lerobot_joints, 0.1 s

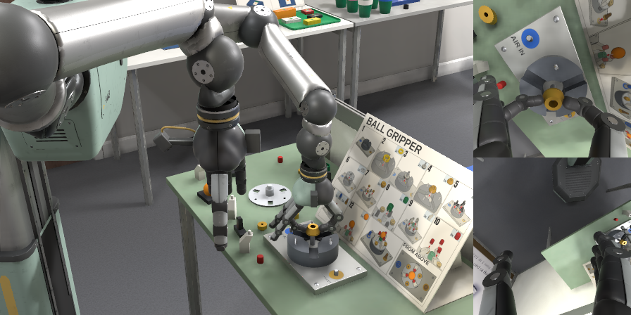R joints 152 61 -131 138 -81 29 69, 361 -303 395, 0 0 -100, 0 100 0, 126, tips 0 -75 145, 23 74 147, 0 74 147, -23 74 147. L joints 81 21 -109 85 -68 -7 -27, 521 104 75, -1 1 -100, 100 -3 -1, 27, tips 0 25 129, 23 -92 138, 0 -20 131, -23 -87 141. Torso joints 809. Base. Camera 440 -1092 897, -6 88 -46, 100 5 -4
{"right_j1.pos": 151.9, "right_j2.pos": 61.3, "right_j3.pos": -131.1, "right_j4.pos": 138.1, "right_j5.pos": -81.3, "right_j6.pos": 29.1, "right_j7.pos": 68.8, "right_grip.pos": 100, "right_thumb_x.pos": 0.0, "right_thumb_y.pos": -75.3, "right_thumb_z.pos": 145.1, "right_index_x.pos": 23.0, "right_index_y.pos": 73.7, "right_index_z.pos": 146.7, "right_middle_x.pos": 0.0, "right_middle_y.pos": 73.7, "right_middle_z.pos": 146.7, "right_ring_x.pos": -23.0, "right_ring_y.pos": 73.6, "right_ring_z.pos": 146.7, "left_j1.pos": 80.6, "left_j2.pos": 20.7, "left_j3.pos": -108.8, "left_j4.pos": 84.8, "left_j5.pos": -67.9, "left_j6.pos": -6.9, "left_j7.pos": -27.3, "left_grip.pos": 21, "left_thumb_x.pos": 0.0, "left_thumb_y.pos": 24.6, "left_thumb_z.pos": 129.2, "left_index_x.pos": 23.0, "left_index_y.pos": -91.7, "left_index_z.pos": 138.2, "left_middle_x.pos": 0.0, "left_middle_y.pos": -20.0, "left_middle_z.pos": 130.7, "left_ring_x.pos": -23.0, "left_ring_y.pos": -86.9, "left_ring_z.pos": 141.1, "t1.pos": 808.5, "forward.pos": 0.0, "left.pos": 0.0, "turn_left.pos": 0.0}

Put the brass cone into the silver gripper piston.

{"right_j1.pos": 151.9, "right_j2.pos": 61.3, "right_j3.pos": -131.1, "right_j4.pos": 138.2, "right_j5.pos": -81.3, "right_j6.pos": 29.1, "right_j7.pos": 68.8, "right_grip.pos": 100, "right_thumb_x.pos": 0.0, "right_thumb_y.pos": -75.3, "right_thumb_z.pos": 145.1, "right_index_x.pos": 23.0, "right_index_y.pos": 73.6, "right_index_z.pos": 146.8, "right_middle_x.pos": 0.0, "right_middle_y.pos": 73.6, "right_middle_z.pos": 146.8, "right_ring_x.pos": -23.0, "right_ring_y.pos": 73.6, "right_ring_z.pos": 146.8, "left_j1.pos": 80.4, "left_j2.pos": 20.6, "left_j3.pos": -108.8, "left_j4.pos": 84.7, "left_j5.pos": -67.7, "left_j6.pos": -7.1, "left_j7.pos": -27.4, "left_grip.pos": 10, "left_thumb_x.pos": 0.0, "left_thumb_y.pos": 21.3, "left_thumb_z.pos": 127.8, "left_index_x.pos": 23.0, "left_index_y.pos": -92.2, "left_index_z.pos": 137.9, "left_middle_x.pos": 0.0, "left_middle_y.pos": -14.1, "left_middle_z.pos": 128.3, "left_ring_x.pos": -23.0, "left_ring_y.pos": -87.5, "left_ring_z.pos": 140.7, "t1.pos": 808.6, "forward.pos": 0.0, "left.pos": 0.0, "turn_left.pos": 0.0}
